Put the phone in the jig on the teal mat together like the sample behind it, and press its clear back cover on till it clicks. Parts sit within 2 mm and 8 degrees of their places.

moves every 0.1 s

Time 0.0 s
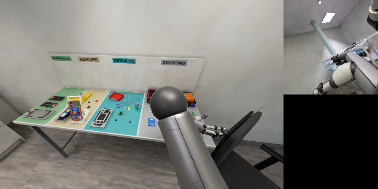C536 R584584321599496511510479403081t513490603i518589604m503590605r489590602e518536298 E488536

R499499499
Rm500499500
Ri498500500m500484499r500491501
Ri496500500m500463488r500464495
Ri496500500m501453468r502446473
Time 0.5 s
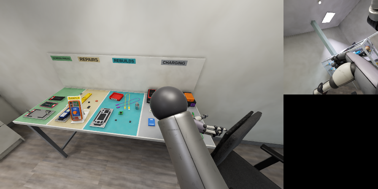C536 R584584321599496511510479403078t513490603i516589604m503572603r489576603e518536298 E488536

Ri497500500m502464463r502457456
Rm501484473r502480460
Rm501496488
Rm500499494
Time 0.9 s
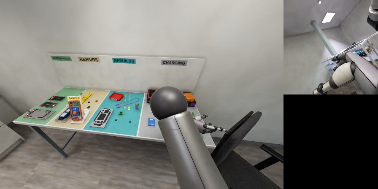C536 R584584321599496511510479403061t513489603i513589604m505537567r491534558e518536298 E488536

Rm500500496r500500498
Rm500500497r500500499 B501501500
B504504500
B509509500
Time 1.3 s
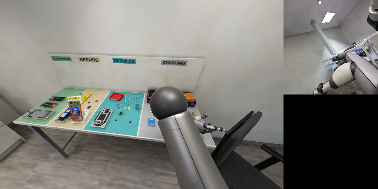C536 R584584321599496511510479403061t513489603i513589604m505537562r491534556e518536298 E488536

B513514501
B517519501
B521523501
B526526501
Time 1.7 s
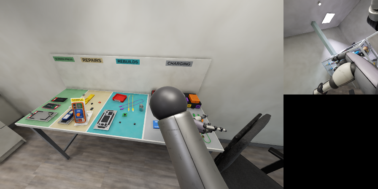C536 R584584321599496511510479403061t513489603i513589604m505537562r491534556e519536297 E488536

B529530501
B532534501
B535537502
B539540502
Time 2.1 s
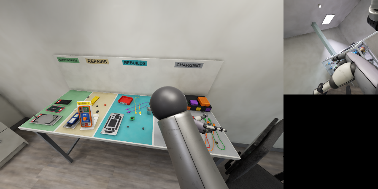C536 R584584321599496511510479403061t513489603i513589604m505537562r491534556e520536297 E488536

B541543502
B544546502
B546548502
B547550502
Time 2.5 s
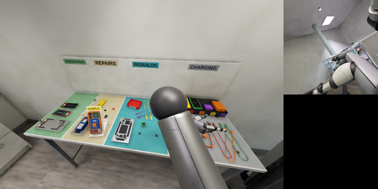C536 R584584321599496511510479403061t513489603i513589604m505537562r491534556e521536296 E488536

B548551502
B550552502
B550553502
B550553502
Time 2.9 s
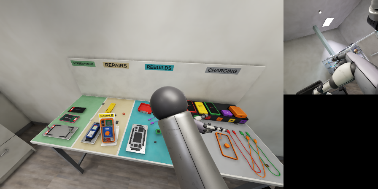C536 R584584321599496511510479403061t513489603i513589604m505537562r491534556e518536298 E488536

B550553502
B550552502
B549551502
B548550502
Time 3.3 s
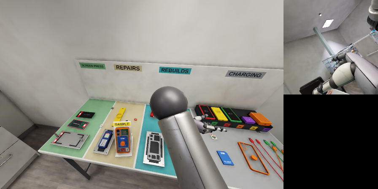C536 R584584321599496511510479403061t513489603i513589604m505537562r491534556e518536298 E488536

B547549502
B545547502
B542544502
B539541502
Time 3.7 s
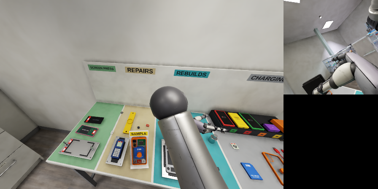C536 R584584321599496511510479403061t513489603i513589604m505537562r491534556e519536298 E488536

B536538501
B533535501
B530532501
B527528501
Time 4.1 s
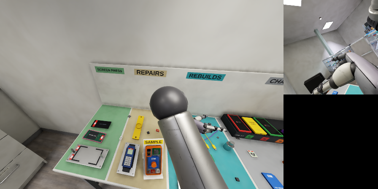C536 R584584321599496511510479403061t513489603i513589604m505537562r491534556e520536297 E488536

B523524501
B519520501
B514515501
B510511501
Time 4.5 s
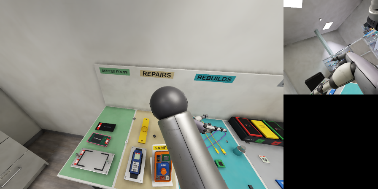C536 R584584321599496511510479403061t513489603i513589604m505537562r491534556e520536297 E488536

B506506500
hold
hold
hold
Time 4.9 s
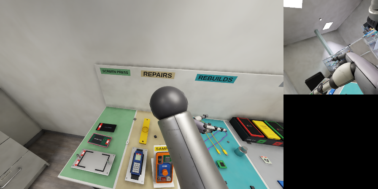C536 R584584321599496511510479403061t513489603i513589604m505537562r491534556e518536298 E488536

hold
hold
hold
hold
hold
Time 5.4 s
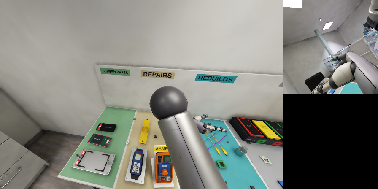C536 R584584321599496511510479403061t513489603i513589604m505537562r491534556e518536298 E488536

E494512
E483537
E471563
E466574
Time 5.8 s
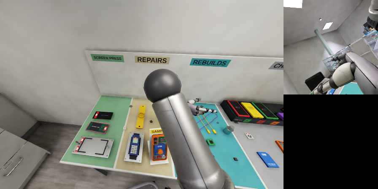C545 R577581329598496519517479404061t513489603i513589604m505537562r491534556e513533301 E484545

E471561
hold
hold
hold
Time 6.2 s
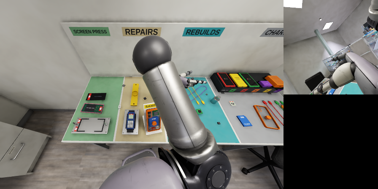C555 R569579337596496526525479405061t513489603i513589604m505537562r491534556e508531305 E479555

hold
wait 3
R493509502501499509500t500508501i500493501
R487519506501499518500t500511498i500489497
R483526508501498529500t500512494i500486491
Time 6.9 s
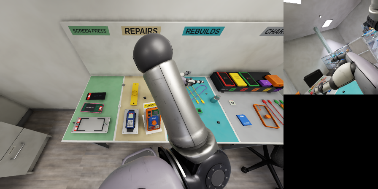C555 R568582338596504527527482406050t513496604i513581605m505537562r491534556e509530305 E479555

R483527509501497536500t500512488i500488487
R484526508502496541500t500511488i500490490
R485526508503497543500t501511492i501490495
R485526508503497543500t501511497i501490499
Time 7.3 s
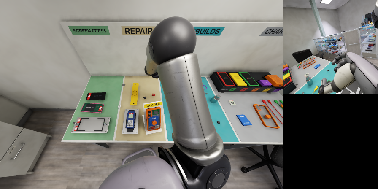C555 R562593342585544530535498406028t513511592i513566592m505537562r491534556e519522302 E479555

R485527509504498544500t500506499i500495500
R484530510505499544500i500495500
R483534511506501543500
R478542513506504540500
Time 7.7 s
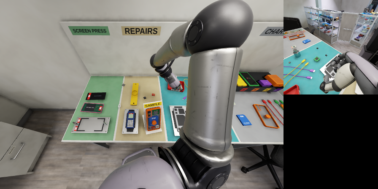C555 R556604346553577535531521407018t513517591i514559592m505537562r491534556e537517300 E479555

R474550515505509536500t501502500
R469558518501513529500
R467561520496517522500t500501500e524553539
R466561521490518517500t500505498i501493497m500500499r500500499e520569543
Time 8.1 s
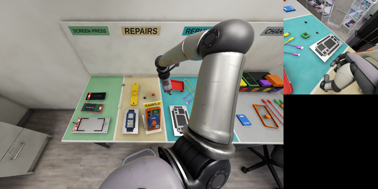C555 R545623352526591532509531405016t514519591i514558592m505537562r491534556e548528309 E479555

R467557521485518515500t500502500i500500499m501500500e516580540
R467543522482516515500i500501500m500500501e505580533
R465528523482514516500m500500501e494575525
R466519521485511516500r500500501e487566517
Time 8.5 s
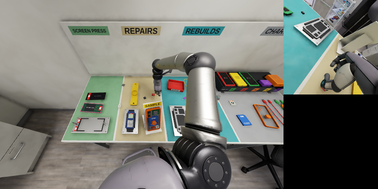C555 R535638358516598513489515402013t514521590i514557591m505537563r491534555e551553321 E479555

R471519516489508514500e486559510
R481520510494505510500e489546506
R491519504
R496513501
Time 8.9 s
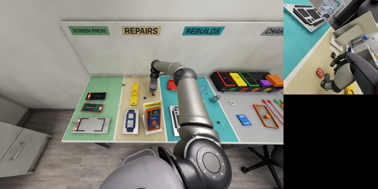C555 R526646363501600500478500402013t514521591i514557591m505537563r491534556e547570324 E479555

hold
hold
R499500499500500500500
hold
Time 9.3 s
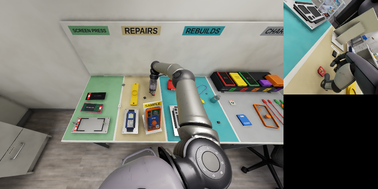C555 R525647364500600500478500402013t514521591i514557591m505537563r491534556e546572324 E479555

hold
hold
R500506497500498500500
R501513495500497500500
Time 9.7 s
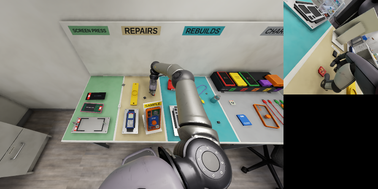C555 R525648363500600500478500402013t514521591i514557591m505537563r491534556e546572324 E479555

R501517496e500515499
R500516497
R500513498
R500509499
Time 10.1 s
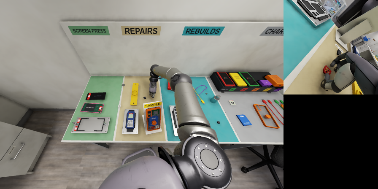C555 R526654362500600500481500402013t514521591i514557591m505537563r491534556e545577324 E479555

hold
hold
hold
Rt500504500i500496501
Rt500505500
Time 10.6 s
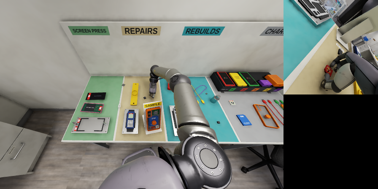C555 R526655363500600500481500402012t514522591i514557591m505537563r491534556e545578324 E479555

Ri501495500
Ri501494500
Rt500498499i500498499
Rt500501498i500497498m500500498r500500498
